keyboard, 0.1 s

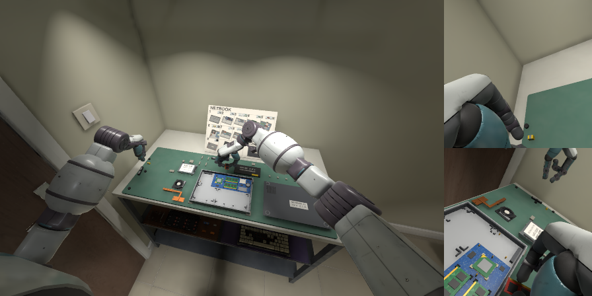R 24 653 600, -3 100 -5, -100 -3 5, 6, tips 24 38 134, 27 74 136, 9 55 80. L -408 573 599, -2 100 8, 22 8 -97, 2, tips 22 -42 153, 24 -74 155, 9 -55 92. Base. Head 13 41. Camera 722, 0 65 76, 100 0 0

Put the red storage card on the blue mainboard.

R> d7 s10 q7 x6 L> x1
